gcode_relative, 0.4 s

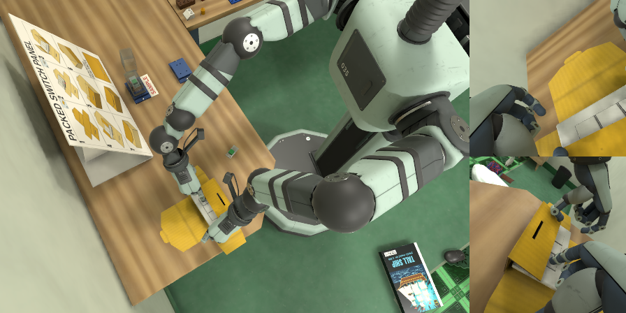R 539 56 39, -19 -14 -97, -6 99 -13, 61, tips 13 -11 103, 13 89 104, 5 37 62, -9 34 55. L 524 190 31, 7 -14 -99, -87 -48 0, 29, tips 13 -11 90, 13 -68 92, 5 -37 63, -8 -34 56. Base. Camera 568 332 947, -16 -33 -93, -95 31 5

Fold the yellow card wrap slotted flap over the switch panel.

T1 G91 G1 X0.0 Y0.0 Z0.0 A0.0 B0.0 C0.0 S46.0
T2 G91 G1 X-13.6 Y33.7 Z9.8 A3.3 B-5.0 C-17.2 S28.1
T2 M100 (thumb) 1.4 -0.4 0.5
